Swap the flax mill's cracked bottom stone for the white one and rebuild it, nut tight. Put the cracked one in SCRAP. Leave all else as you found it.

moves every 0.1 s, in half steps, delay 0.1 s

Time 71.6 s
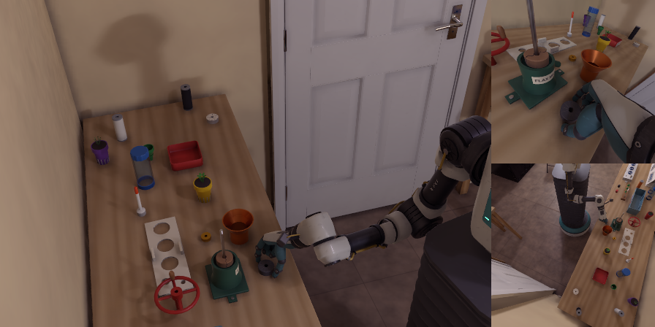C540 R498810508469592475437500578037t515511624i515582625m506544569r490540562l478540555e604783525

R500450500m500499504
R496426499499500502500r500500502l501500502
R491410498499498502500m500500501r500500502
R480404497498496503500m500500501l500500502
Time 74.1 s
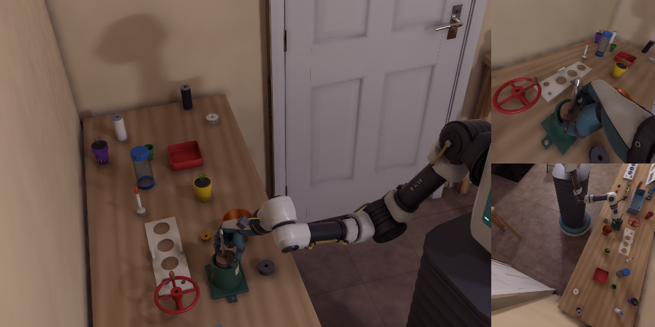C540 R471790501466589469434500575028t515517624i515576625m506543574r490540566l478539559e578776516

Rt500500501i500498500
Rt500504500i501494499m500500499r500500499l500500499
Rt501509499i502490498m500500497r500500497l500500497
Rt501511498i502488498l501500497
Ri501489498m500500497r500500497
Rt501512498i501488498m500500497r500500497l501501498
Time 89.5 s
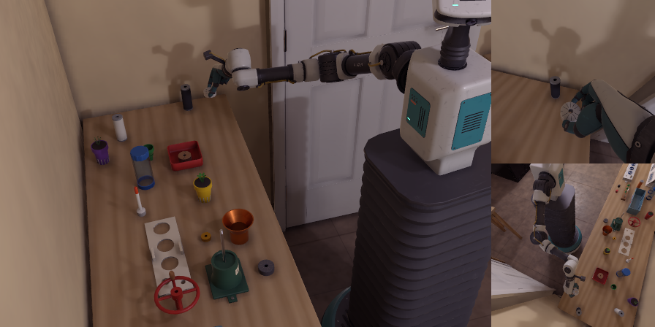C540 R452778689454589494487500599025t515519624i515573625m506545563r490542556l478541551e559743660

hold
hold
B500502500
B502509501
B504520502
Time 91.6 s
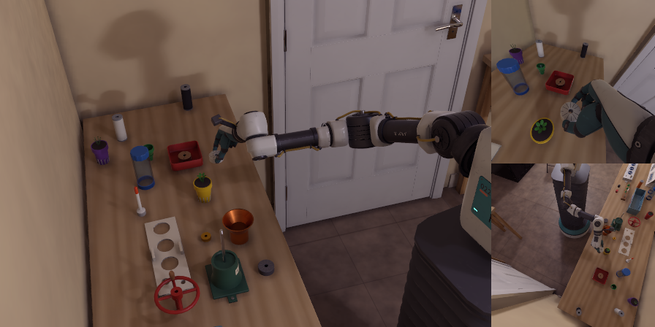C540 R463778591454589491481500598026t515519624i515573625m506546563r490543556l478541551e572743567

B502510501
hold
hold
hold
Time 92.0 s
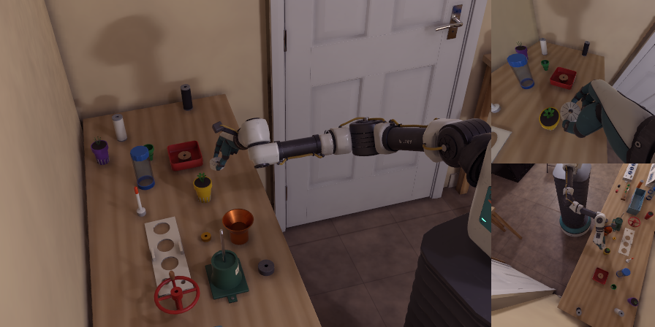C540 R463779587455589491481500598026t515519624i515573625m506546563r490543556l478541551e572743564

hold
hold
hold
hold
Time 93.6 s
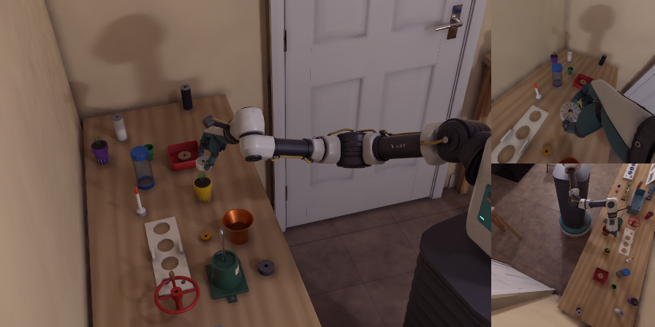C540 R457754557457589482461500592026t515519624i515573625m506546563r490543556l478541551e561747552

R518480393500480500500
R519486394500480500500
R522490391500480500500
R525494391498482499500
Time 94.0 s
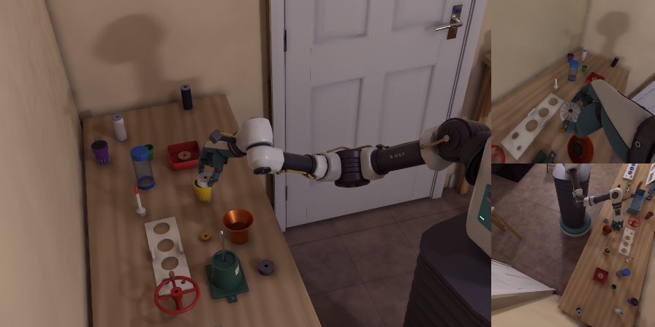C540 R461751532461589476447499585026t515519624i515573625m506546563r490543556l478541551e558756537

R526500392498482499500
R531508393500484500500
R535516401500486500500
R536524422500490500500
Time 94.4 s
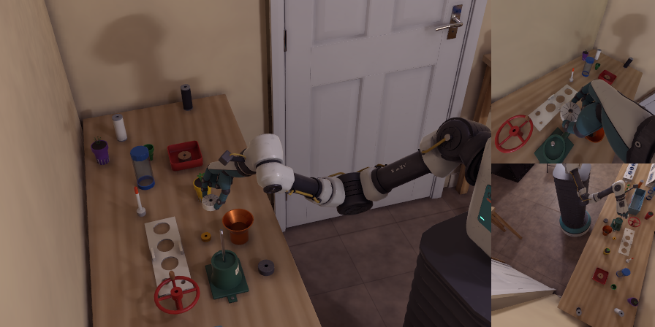C540 R466752510464589471438500578026t515519624i515573625m506546563r490543556l478541551e558764519

R532528447500492500500
R521520476
R509506492
hold
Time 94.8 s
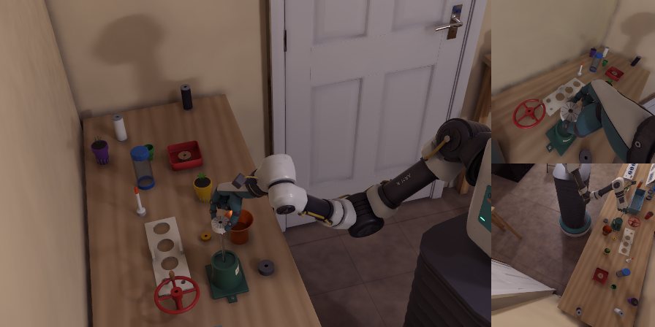C540 R471757501465589470434500575026t515519624i515573625m506546563r490543556l478541551e562768513

hold
hold
R503500500
R503506500
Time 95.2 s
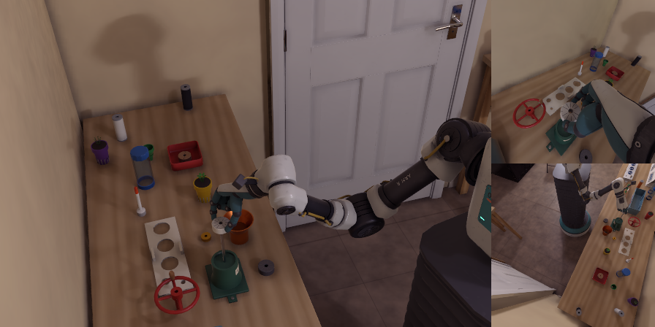C540 R471757501465589470434500575026t515519624i515573625m506546563r490543556l478541551e562768513

R503510500
R501510498
R501510498
R503510500
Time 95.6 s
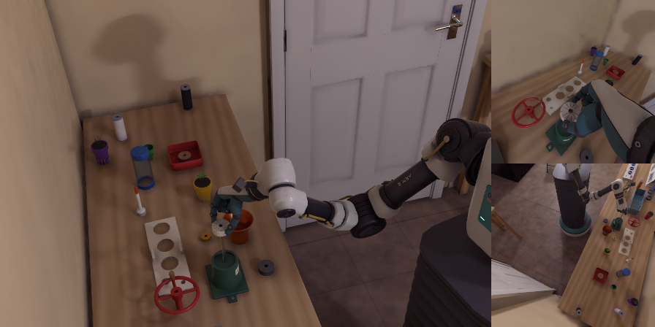C540 R471760501465589470434500575026t515519624i515573625m506546563r490543556l478541551e563769513

R504506498
hold
hold
hold
R503520500
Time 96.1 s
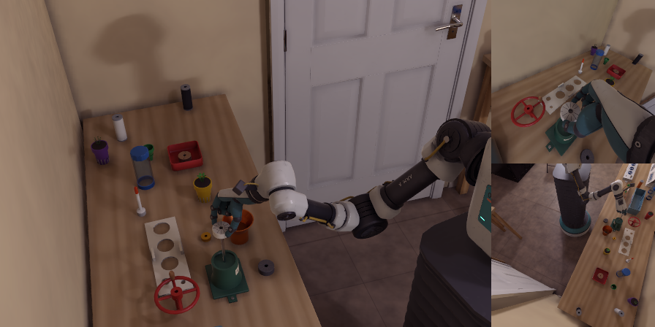C540 R471762501465589470434500575026t515519624i515573625m506546563r490543556l478541551e565770514

R503546500
R503572500
R502580497499500502500
R504586498
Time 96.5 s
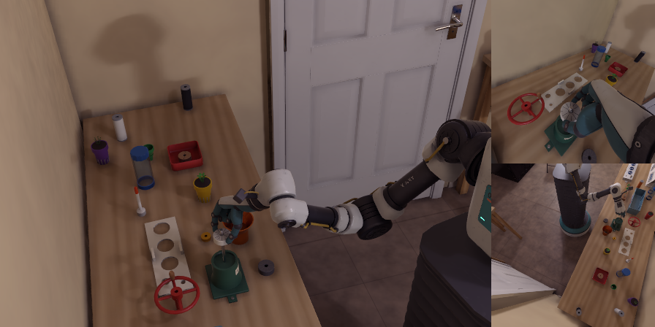C540 R471773501466589470434500575026t515519624i515573625m506546563r490543556l478541551e571774515

R504582498
R503566500
R501542498
R501520498
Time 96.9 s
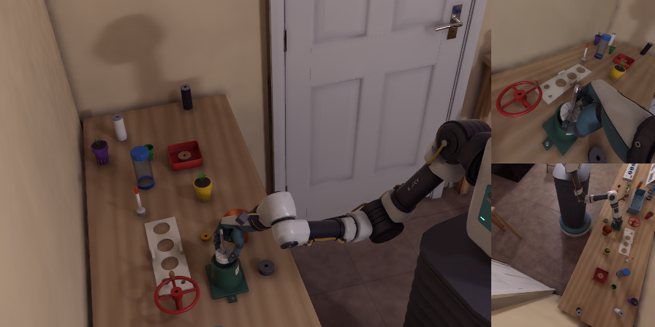C540 R471788501465589469434500575026t515519624i515574625m506546563r490543556l478541551e577777515

hold
hold
Rt500511498i502489498
Rt500504500i501496500
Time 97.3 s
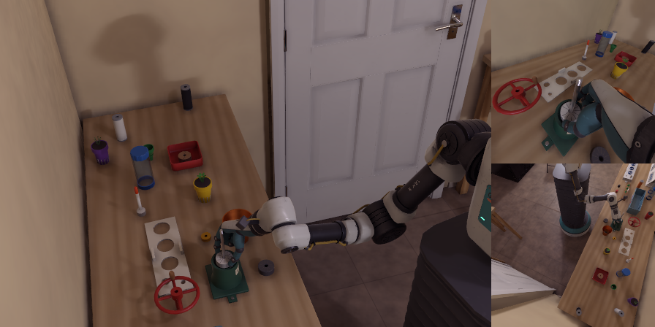C540 R471790501465589469434500575026t516519624i515574625m506546563r490543556l478541551e577777515

Rt500499500i500501500
Rt500497500i500503500
Rt500494500i500505500
Rt500491500i500508500m500499505r500498504l500499503
Rt499491500i500509500m500498507
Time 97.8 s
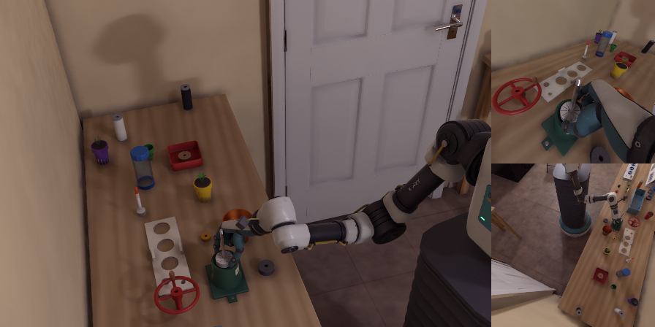C540 R471790501465589469434500575032t516515624i515578626m506545563r490543556l478541551e577777515

Rm500498507r500498507l501498506
Rt500499500i500502500m500500506r500500504l500499503
Rt500502500i500498500m500500505r500500503
R503494500r500500502l500500502
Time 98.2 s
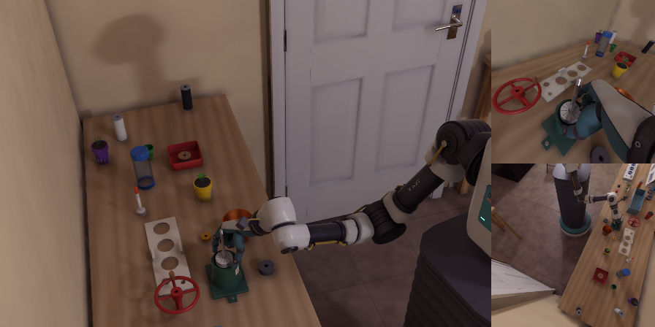C540 R471790501465589469434500575041t515508624i515585626m506544571r490541562l478539556e577777515

R509478504r500500502
R517460510r500500502
R522446517r500500502l501500502
R524442518
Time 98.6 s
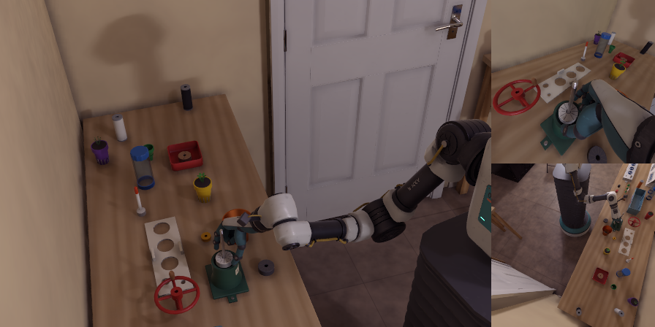C540 R473786502465589469434500575038t515510624i515583626m506544574r490541564l478539558e577777519

R526438519r500499501
R530440520
R553462522501502498500
R582486527502502497500
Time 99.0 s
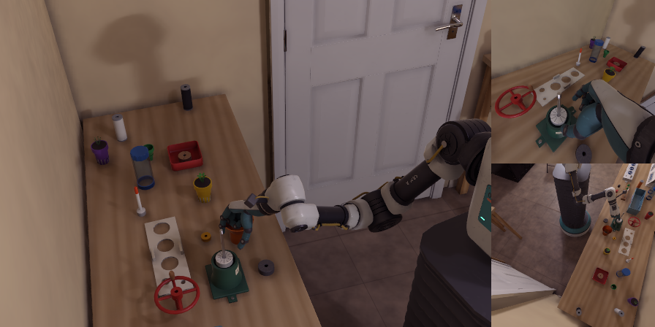C540 R477775506465589469434500575038t515511624i515583626m506544574r490540566l479539559e576775525

R598518526504504495500
R599542522505504494500
R583568513505504494500
R563582502504504495500
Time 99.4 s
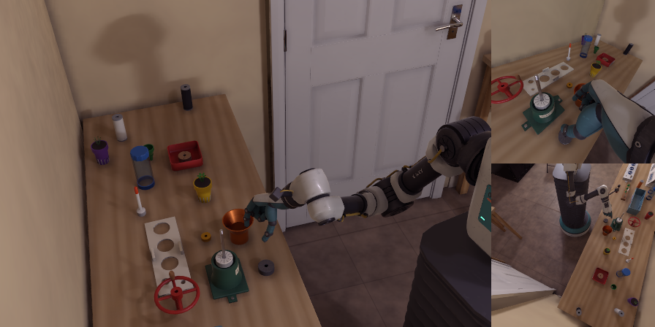C540 R495778512467590472436500577038t515511624i515583626m506544574r490540566l479539559e589775538

R533584492504504495500
R507568488
R496542489
hold
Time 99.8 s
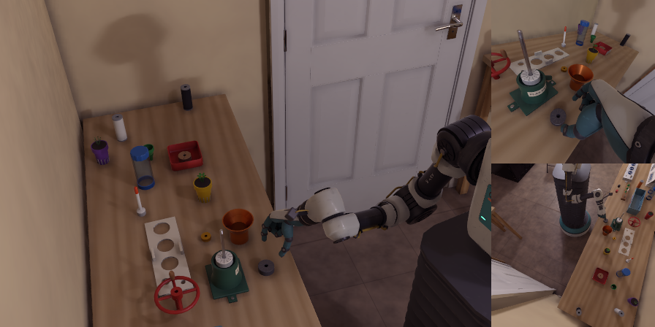C540 R503795511469592475438500578038t515511624i515583626m506544574r490540566l479539559e603781533

hold
R501496498
hold
hold
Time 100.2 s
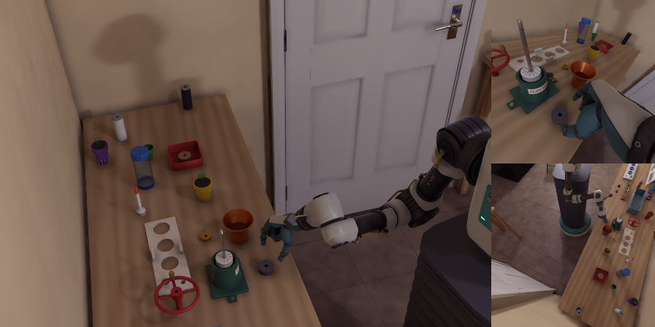C540 R503796511469592475438500578038t515511624i515583626m506544574r490540566l479539559e603781532

hold
R498498496
hold
hold
hold
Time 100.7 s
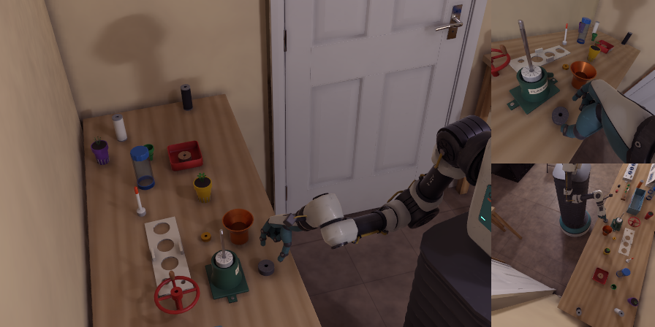C540 R502796511469592475438500578038t515511624i515583626m506544574r490540566l479539559e603781532

R496516495
R489534492501502498500
R487544488
R485542486
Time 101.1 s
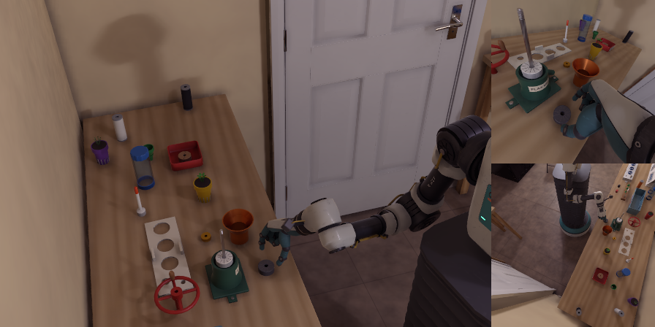C540 R501802510469592476439500579038t515511624i515583626m506544574r490540566l479539559e603782528

R487542488
R490534490
R495518494
R498504496
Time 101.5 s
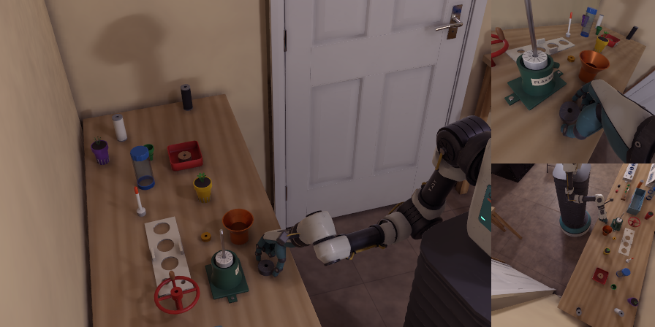C540 R499809508470592476439500579038t515511624i515583626m506544574r490540566l479539559e604783524

hold
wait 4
R503498500
hold
hold
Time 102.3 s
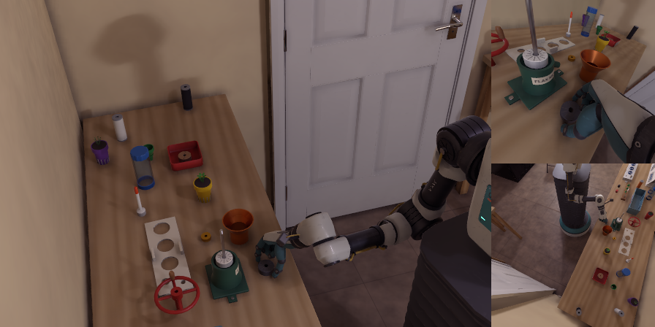C540 R498810508469592476439500579038t515511624i515583626m506544574r490540566l479539559e604784524

hold
R498496499t500505500i500495500
hold
Ri500495500
R501498498t500504500i500495500
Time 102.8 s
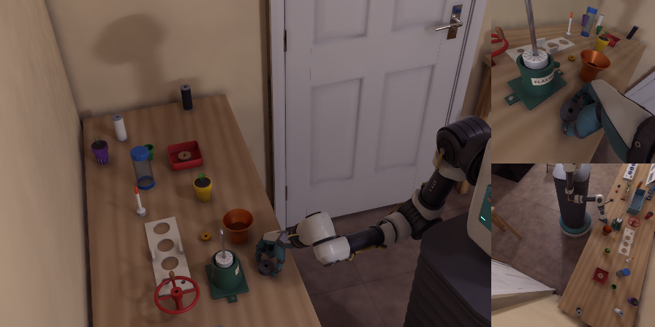C540 R498810508469592476439500579031t515515624i515578626m506544574r490540566l479539559e604783524

Ri500495500
Rt500504500i500495500
Rt500504500i500498500
Rt500503499i500496499
Rt500508499i501491498m500500498r500500498l500500499
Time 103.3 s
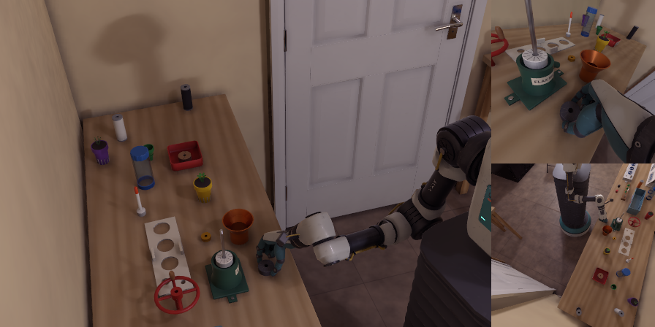C540 R498810508469592476439500579027t515518624i515575626m506544574r490540566l479539559e604783524

Rt501513498i502485497m500500497r500500497l500500497
Rt501514498m500500497
Rt501515497i501485497m500500497r500500497
Rm500500497r500500497l501501498
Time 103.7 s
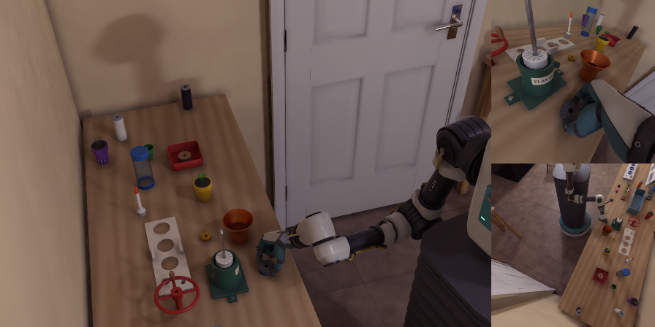C540 R498810508469592476439500579025t515518624i516573625m507544571r490540563l479539557e604783524

Rm500500497l501501498
Rm500500497r500500497l501501498
R501484498m500500497l500500498
R501464498m500500497r500501497l500500498
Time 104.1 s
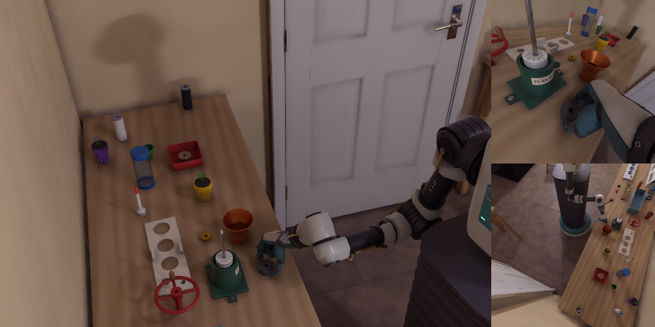C540 R498809508469592476439500579025t515518624i514573625m507544567r490540559l479540554e604783524

R498436499
R495410496500498500500m500501497l500501498
R488392493r499501498
R480388493500498500500
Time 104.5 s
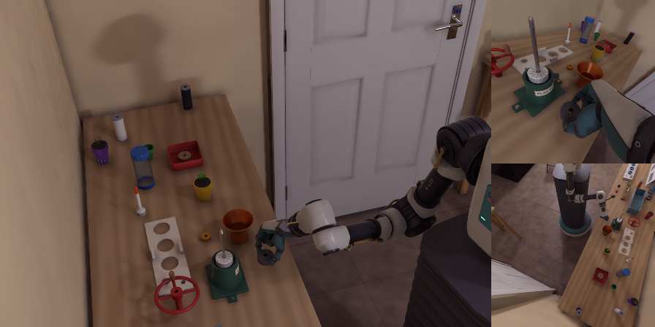C540 R497793508469592476438500578026t515518624i514573625m507545563r490541557l479541552e597782526

R472390491500496500500
R463390490r500502499
R455396486501496498500
R445398484
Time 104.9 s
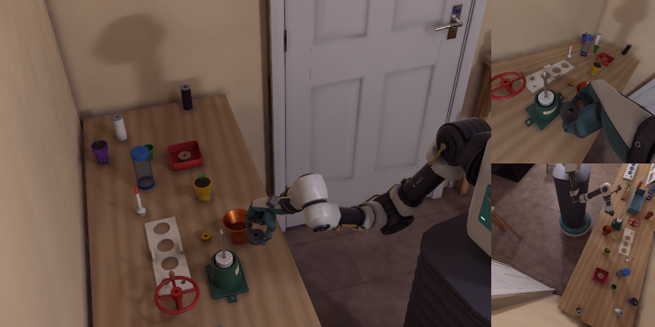C540 R491774507470592475437500577026t515518624i514573625m507545563r490542556l478541551e584778524

R436408482500498500500
R426418479500498500500
R428448479500496500500
R443488482
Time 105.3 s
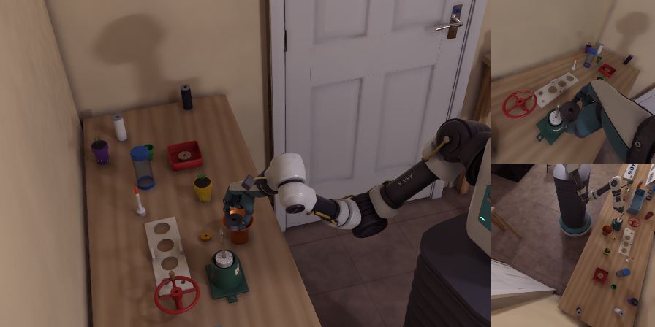C540 R475756503471592474435501576026t515518624i514573625m507545563r490543556l478541551e561767512

R466514489
hold
hold
hold
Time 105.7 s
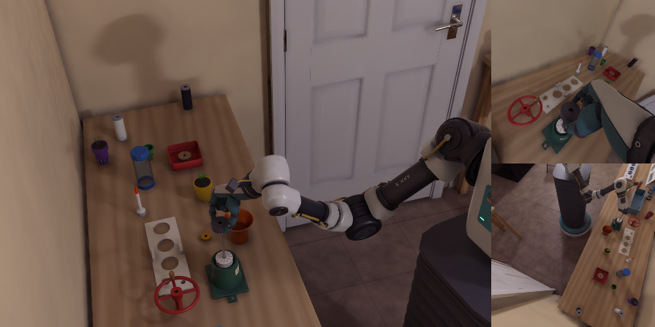C540 R470758501472592474434501575026t515518624i514573625m507545563r490543556l478541551e560766510

hold
hold
hold
R502502497
R502508497t500514498
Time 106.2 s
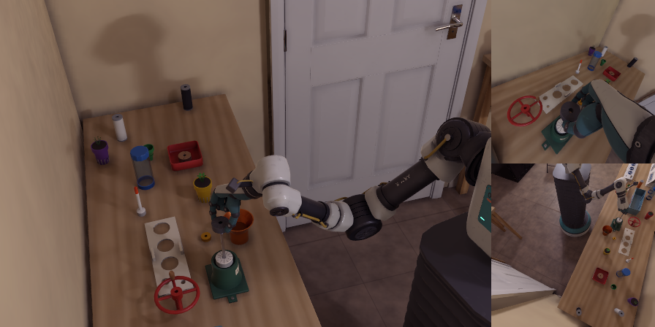C540 R470758501471592474434500575026t515518624i514573625m507545563r490543556l478541551e560767509

R502510497
R503510500
R503510500
R503510500
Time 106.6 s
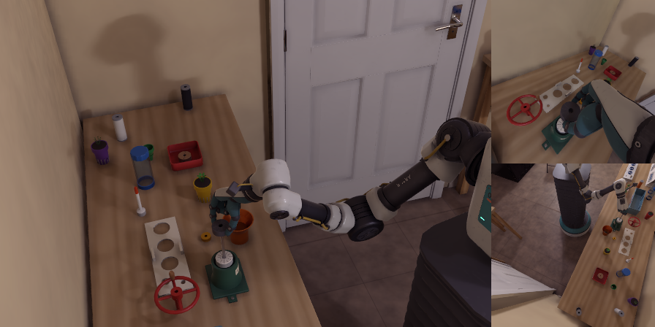C540 R470761501471592474434500575026t514518624i514573625m507545563r490543556l478541551e561768510

R504504498
R504500498
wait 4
R503494500
hold
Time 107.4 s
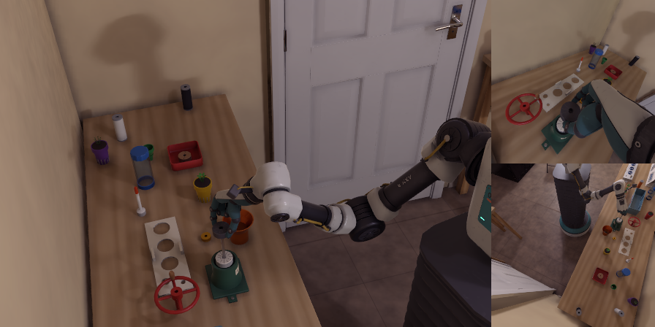C540 R470762501471592474434501575026t514518624i514573625m507545563r490543556l478541551e562768510

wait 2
R504516498
R504538498
R504562498
R503570500
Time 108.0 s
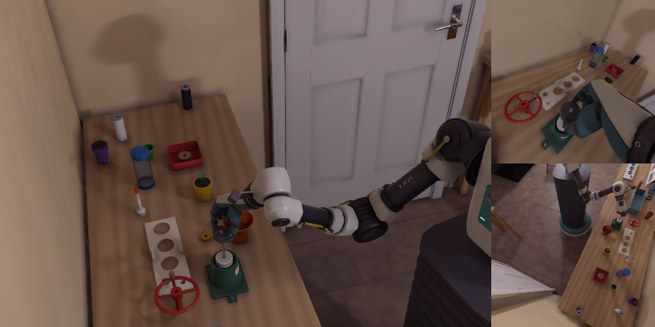C540 R470770501471592474434500575026t514518624i514573625m507545563r490543556l478541551e566771511

R503574500
R503570500
R503550500
R503534500
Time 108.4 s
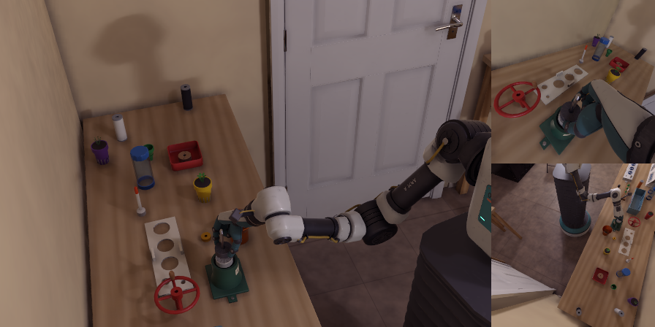C540 R470784501471592474434501575026t514518624i514573625m507545563r490543556l478541551e572775512

R503514500
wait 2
R501498498t501511498i502489498
Rt500504500i500496500
Rt500499500i500501500
Rt500497500i500503500
Rt500495500i500505500
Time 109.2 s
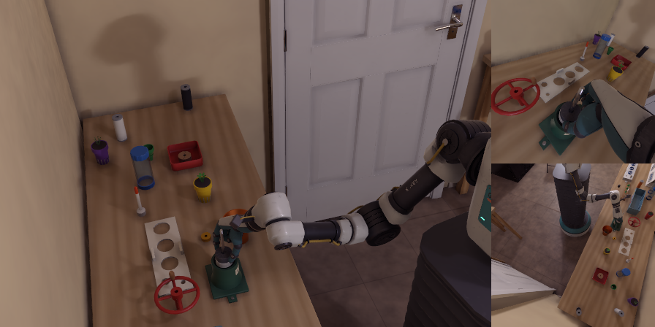C540 R470786501471592474434500575027t514517624i514574625m507545563r490543556l478541551e573775512

Rt500492500i500509500m500499505r500498504l500500503
Rt500495500i500507500m500498507l500499503
Rt501498500m500499509r500498507l501498506
Rr500500504l500498504
